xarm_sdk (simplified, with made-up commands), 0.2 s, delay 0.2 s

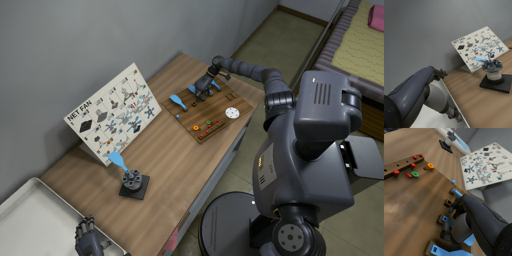R 352 -601 39, 2 2 -100, 70 71 2, 14, tips 18 27 107, 17 67 108, 6 44 74, -10 41 66, -21 40 59. L 668 213 151, 16 -54 -82, -67 55 -50, 96, tips 15 12 123, 21 -106 124, 4 -106 125, -12 -107 122, -28 -104 102. Base. Camera 358 361 1088, 2 -57 -82, -99 -11 5
right.set_servo_cartesian([351.5, -601.3, 39.1, 178.6, -0.2, 135.3])
right.set_gripper_position(123)
right.move_thumb(17.6, 26.6, 107.0)
right.move_index(17.3, 67.3, 108.0)
right.move_middle(6.2, 43.7, 74.0)
right.move_ring(-10.0, 40.6, 65.9)
right.move_little(-21.1, 39.6, 59.1)
left.set_servo_cartesian([668.3, 212.7, 151.1, -148.8, -15.7, -139.1])
left.set_gripper_position(850)
left.move_thumb(15.1, 12.0, 123.1)
left.move_index(21.1, -105.7, 124.2)
left.move_middle(4.0, -106.2, 125.3)
left.move_ring(-12.5, -106.9, 121.5)
left.move_little(-28.1, -104.4, 102.2)
base.move(0.0, 0.0, 0.0)

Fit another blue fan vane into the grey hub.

right.set_servo_cartesian([351.7, -601.5, 29.9, 178.6, -0.2, 135.1])
right.set_gripper_position(125)
right.move_thumb(17.6, 26.8, 107.0)
right.move_index(17.3, 66.6, 107.9)
right.move_middle(6.2, 43.9, 73.4)
right.move_ring(-10.0, 40.4, 65.7)
right.move_little(-20.8, 39.6, 59.2)
left.set_servo_cartesian([668.3, 212.6, 151.1, -148.8, -15.7, -139.1])
